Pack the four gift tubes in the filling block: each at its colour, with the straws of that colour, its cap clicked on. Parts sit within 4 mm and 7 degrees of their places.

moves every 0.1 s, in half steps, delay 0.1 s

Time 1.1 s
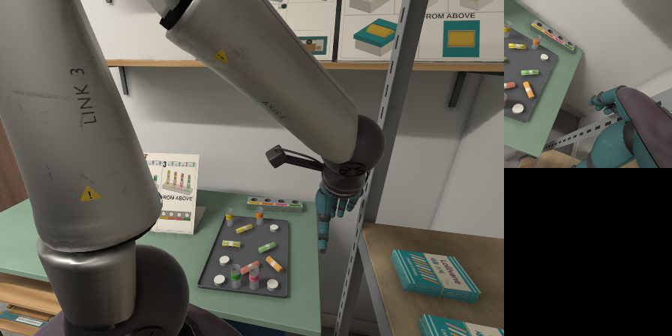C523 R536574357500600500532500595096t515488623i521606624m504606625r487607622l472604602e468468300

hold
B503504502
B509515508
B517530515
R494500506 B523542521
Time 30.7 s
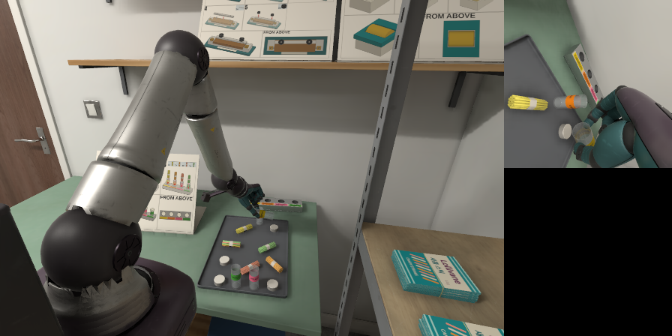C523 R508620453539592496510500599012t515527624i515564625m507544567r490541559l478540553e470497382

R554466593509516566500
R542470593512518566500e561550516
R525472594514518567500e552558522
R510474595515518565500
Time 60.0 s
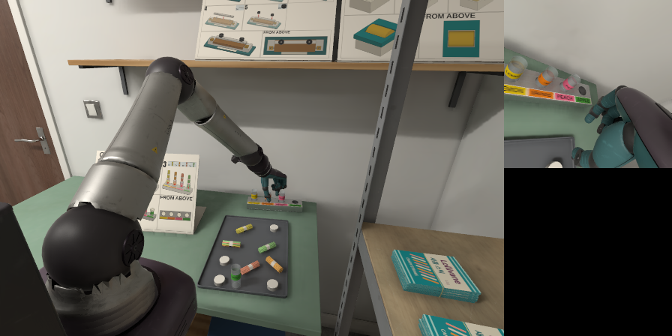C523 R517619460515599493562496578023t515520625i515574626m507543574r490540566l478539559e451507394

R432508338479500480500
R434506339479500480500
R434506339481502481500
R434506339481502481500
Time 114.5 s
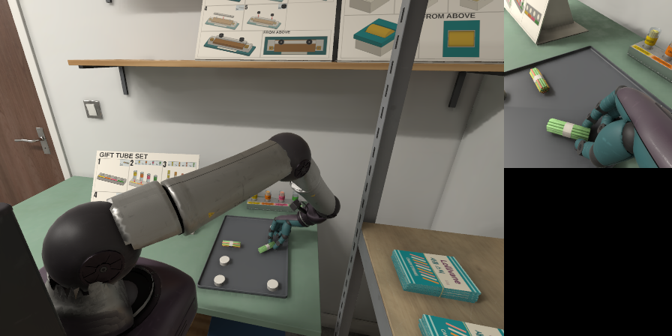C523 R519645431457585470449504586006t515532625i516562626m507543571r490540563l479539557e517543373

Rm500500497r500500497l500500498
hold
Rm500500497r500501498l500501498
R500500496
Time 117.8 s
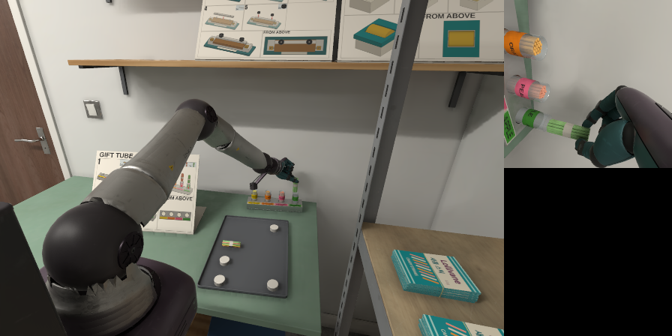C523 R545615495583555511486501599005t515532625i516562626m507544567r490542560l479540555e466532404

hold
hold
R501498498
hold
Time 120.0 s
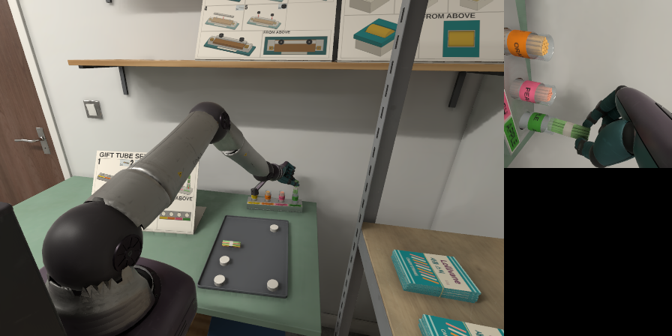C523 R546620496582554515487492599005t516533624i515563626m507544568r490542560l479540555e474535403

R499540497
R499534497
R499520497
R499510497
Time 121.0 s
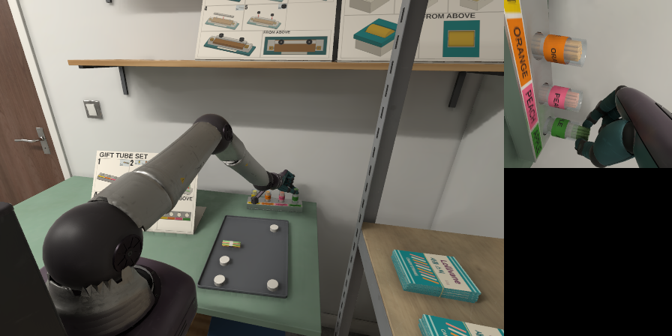C523 R546628496582554516487492599006t515533625i515563626m507544568r490542560l479540555e475540403

hold
hold
Rt500504499i501496499
Rt500501500i500499500
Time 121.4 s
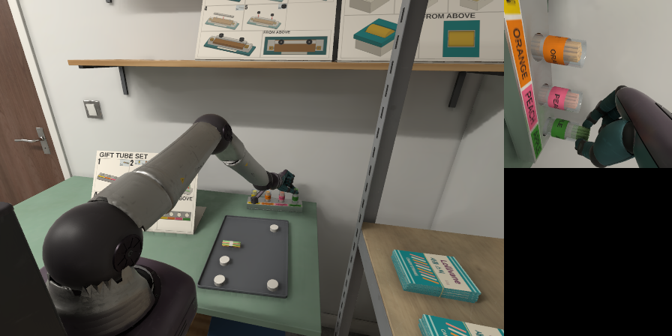C523 R546628496582554516486492599006t515532624i515563626m507544568r490542560l479540555e475540404

Rt500499500i500501500
Rt500497500i499503500
Rt500495500i499505500
Rt500486500i500513500m500500502r500500502l500500502
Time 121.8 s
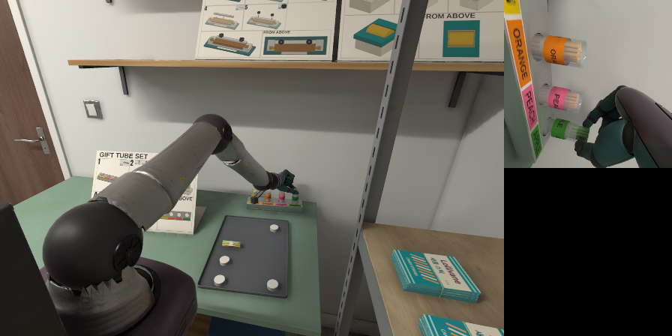C523 R546628496582554516486492599013t515528625i515567626m507544568r490542560l479540555e475540404

Rm500499503
Ri500507499m500499504r500500502
Rm499500504r500500502l500500502
hold
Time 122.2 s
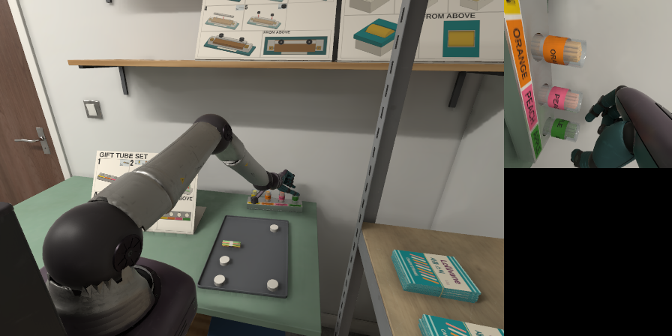C523 R546628496582554516486492599027t515517625i515576625m507543573r490542563l478540557e475540404

Rr500500502
hold
Rt500501500i500499500r500499501l500499501
Rr500499501
R499496497
R501494498r500499501l501500501
R499488497
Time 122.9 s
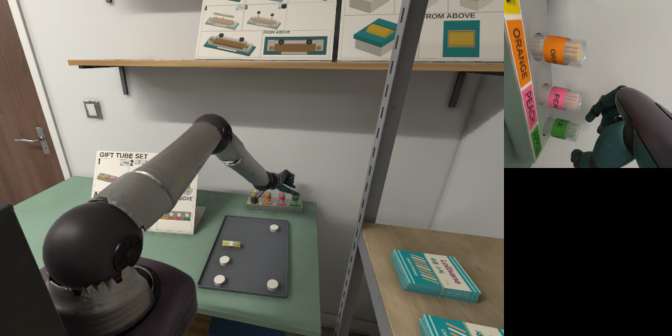C523 R546628496582554516487492599027t515518625i515576625m506543574r490540566l478539559e475540404

R497468493499500502500
R493450484499502506500
R477454456498506522500
R461476425496512542500
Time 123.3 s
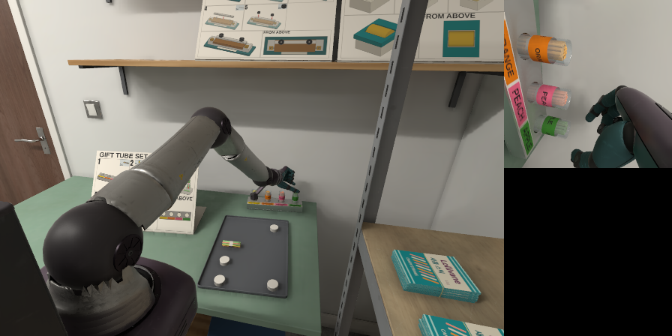C523 R543622492579560514489492599027t515518625i515576625m506543574r490540566l479539560e474532402

R453502408495516555500
R453518408495518562500
R457528413496518565500
R462532416495516567500
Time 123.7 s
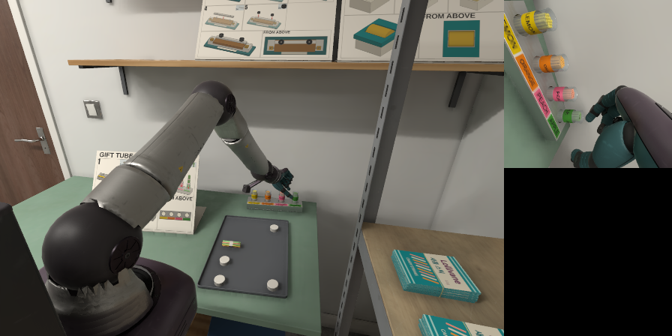C523 R535625479558581506500493600027t515518625i515576625m506543574r490540566l479539560e480518394

R462534416496514568500
R460536415497514566500
R458538414498514564500
R458542414499512560500
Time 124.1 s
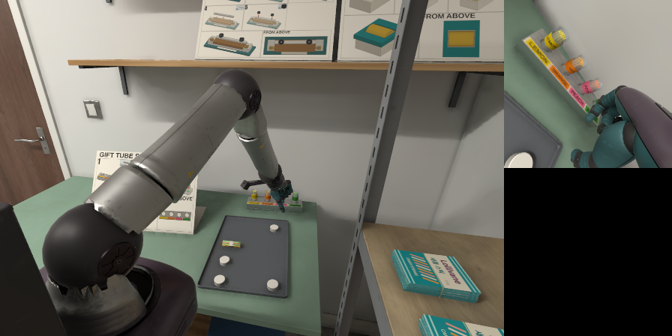C523 R527631465524597501510496599027t515518625i515576625m506543574r490540566l479539560e495514382

R463542426499510548500
R471540443500506535500
R481528465
hold
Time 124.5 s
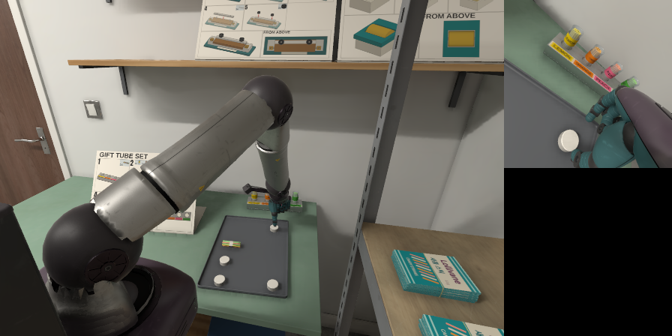C523 R521638454501600500515500599027t515518625i515576625m506543574r490540566l479539560e508518372

R497504493501500503500
hold
hold
hold
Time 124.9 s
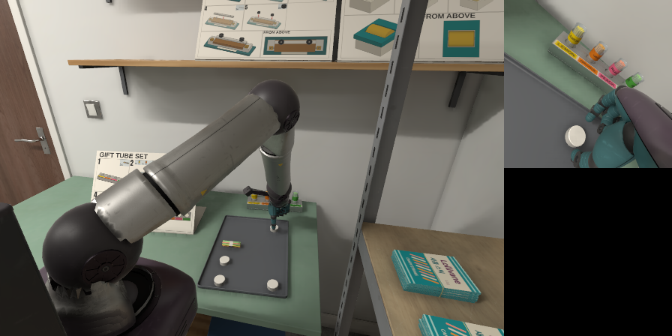C523 R521639454500600500515499599027t515518625i515576625m506543574r490540566l479539560e509518371

R501508503
R501518505
R501528505
R502528501
R501524498
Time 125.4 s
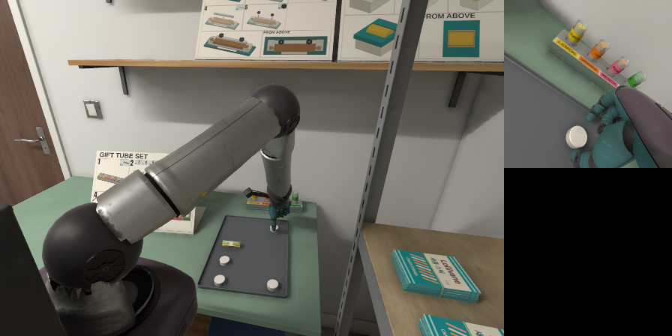C523 R521642455500600500515500599027t515518625i515576625m506543574r490540566l479539560e510522372

R501518498500500500500
hold
hold
R498500499
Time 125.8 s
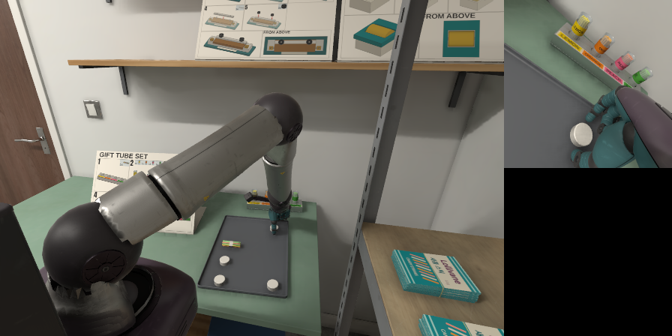C523 R522645455500600500515500599027t515518625i515576625m506543574r490540566l479539560e511524373

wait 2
Rt500506500i500495500
hold
Rt500505500i500495500
Rt500505500i500495500
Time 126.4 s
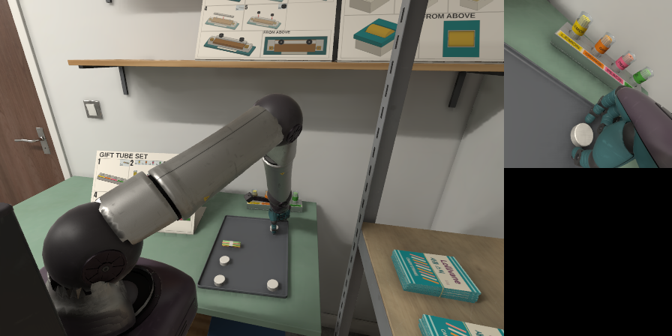C523 R522645455500600500515500599020t515522625i515572625m506543574r490540566l479539560e511524373

Rt500505500i500495500
Rt500505500i500495500
Rt500503499i500498499
Rt501506498i501494498m500500498r500501498l500500498
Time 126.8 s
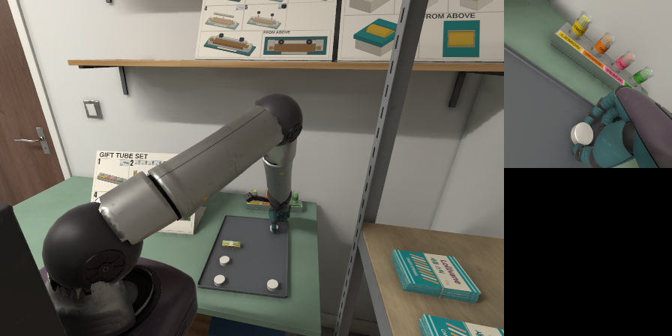C523 R521645455500600500515500599015t515526624i515569625m506543573r490540565l479539559e511524373

Rm500500497r500500497
Rt500506499m500500497r500500497l500500497
Rm500500497r500500497
Rm500500497r500500497l500500498
Rm500500497l500501498
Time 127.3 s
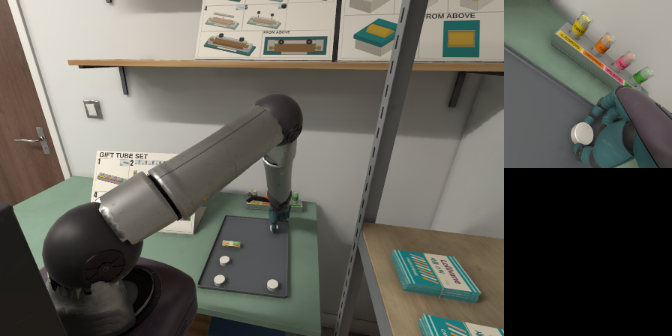C523 R522645455500600500515500599015t515526625i515569625m506543569r490540562l479539556e511524373

Rr500501498l500501498
R498494499
R495472504m500501499l500500499
R491444515
R480422549
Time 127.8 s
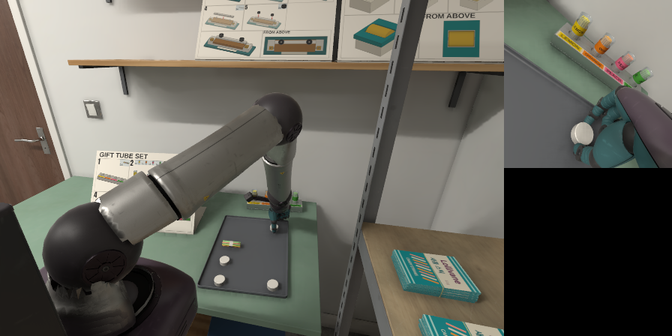C523 R521643455500600500515500599015t515526625i515569625m506544567r491541560l478540554e509521373

R467416583e387448575
R452420614e363466595
R445424630e357488598
R443428634e366510587
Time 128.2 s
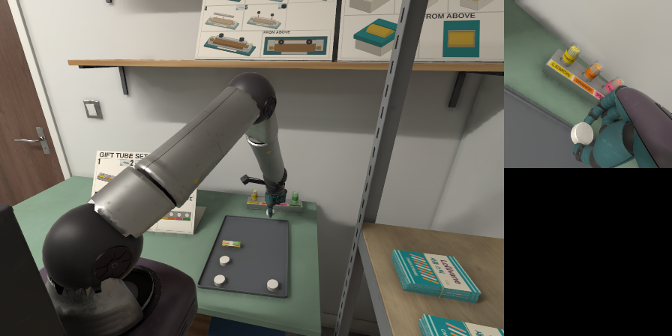C523 R515629472500600500515500599015t515526625i515569625m506544567r491541560l478540554e489515386

R443432634e381532578
R447446627
R450464617
R463500585
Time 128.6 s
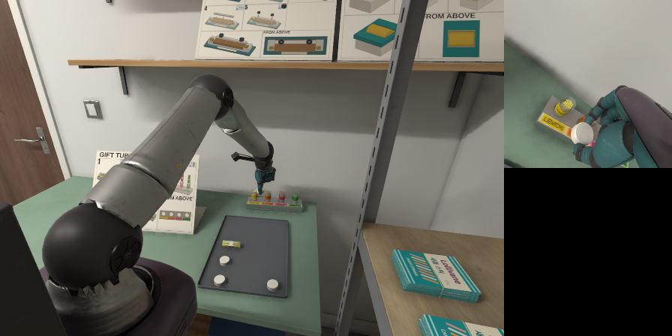C523 R507620492500600500515500599015t515526625i515569625m506544567r491541560l478540554e472521398

R476526551
R490530520
hold
hold
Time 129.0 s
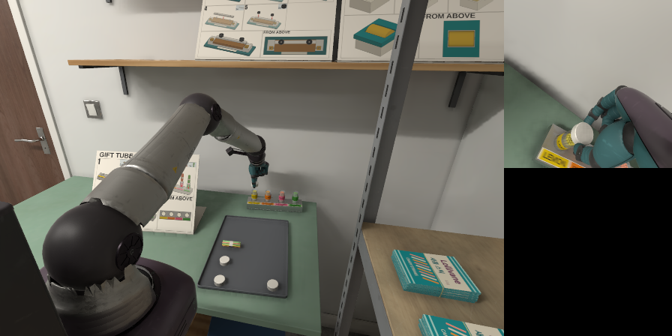C523 R503623501500600500515500599015t515526625i515569625m506544567r491541560l478540554e469529402

hold
hold
R501508494t501506499r499501499
R502518492
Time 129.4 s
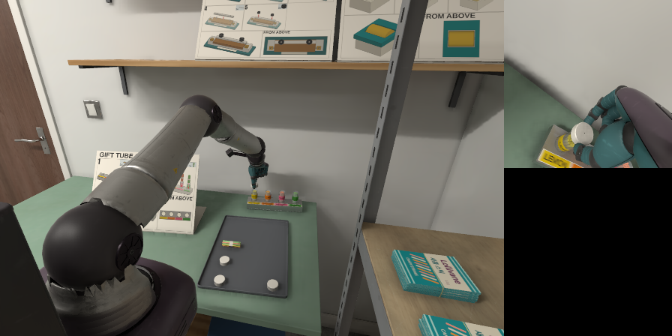C523 R503623501500600500515500599015t515526625i515569625m506544567r490541559l478540554e469529402

R502524492
R501522494
R500518496
R500514496
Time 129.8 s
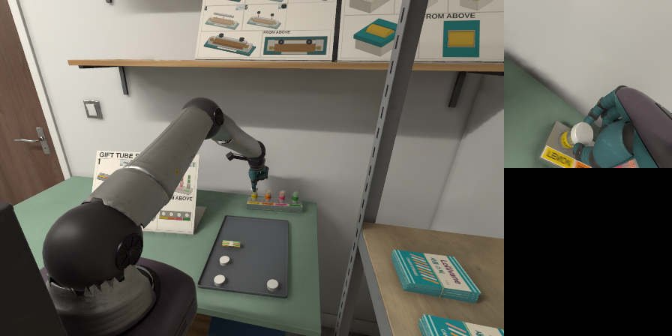C523 R503628500500600500515500599015t515526625i515569625m506544567r490542559l478540554e470531403

R501510498
R501508498
hold
hold
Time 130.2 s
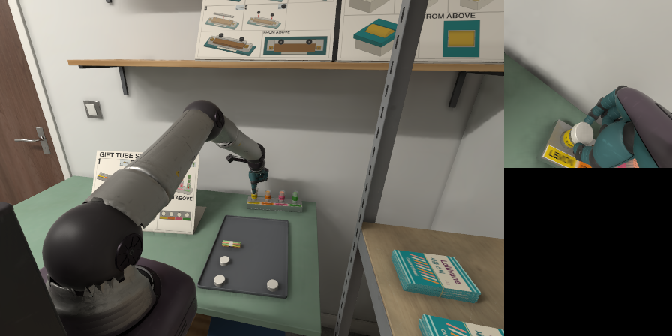C523 R503629500500600500515500599015t515526625i515569625m506544567r490542559l478540554e470532403

hold
Rt501505499i500496500
Rt500502500i500499500
Rt500499500i500501500
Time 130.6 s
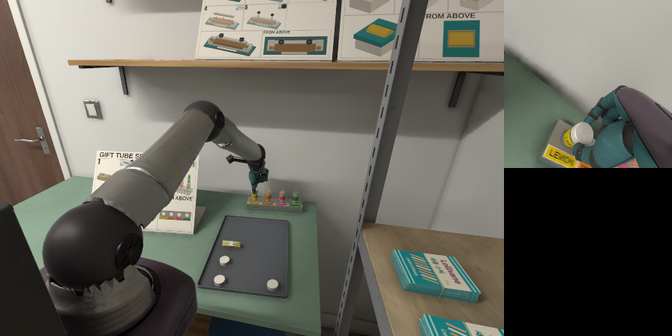C523 R503629500500600500515500599016t516526625i515569625m506544567r490542559l478540554e470532403

Rt500496500i500503500
Rt500495500i500505500
Rt500492500i500506500m500499503r500499503l500500502
Rt500494500i500503500m500499505r500498503l500500503
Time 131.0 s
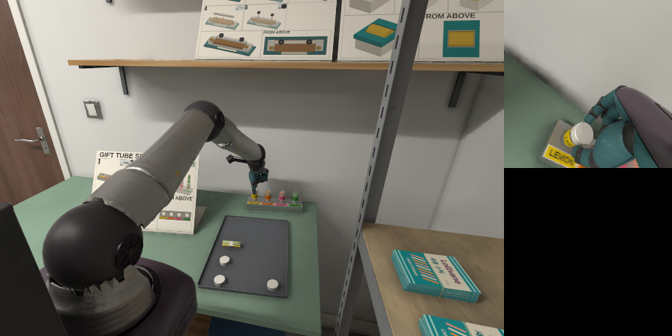C523 R503629500500600500515500599024t515520625i515575625m506544567r490541560l478540554e470532403

Rt500497500i500501500m500500506r500498504
Rr500499503
Rl500500502
Rm500500501r500500502
Rm500500501
